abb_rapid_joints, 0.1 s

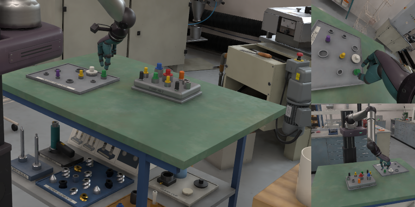R joints -19 75 -30 72 -84 -52 60, 652 126 64, 2 3 -100, 50 86 3, 11, tips 15 28 124, 15 66 126, 7 44 74, -10 40 66, -22 39 60. Torso joints 877. Base. Camera -863 -917 621, 82 44 -36, 49 -87 7
MoveAbsJ [-19.0,75.3,-29.6,72.0,-84.2,-52.5,60.1], vmax, fine, tool0;
g_MoveTo 11.4;
Set_thumb [15.3,28.2,124.3];
Set_index [14.8,65.7,125.8];
Set_middle [6.5,43.5,74.3];
Set_ring [-10.3,40.2,65.8];
Set_little [-21.7,38.7,59.8];
Set_torso [876.7];
Set_base [0.0,0.0,0.0];

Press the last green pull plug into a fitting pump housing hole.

MoveAbsJ [-18.4,77.7,-28.8,70.4,-83.1,-51.7,58.9], vmax, fine, tool0;
g_MoveTo 5.8;
Set_thumb [15.3,32.2,124.3];
Set_index [15.9,59.7,125.8];
Set_middle [6.2,43.0,73.6];
Set_ring [-10.4,40.1,65.7];
Set_little [-21.4,38.7,59.9];
Set_base [0.1,0.0,0.0];
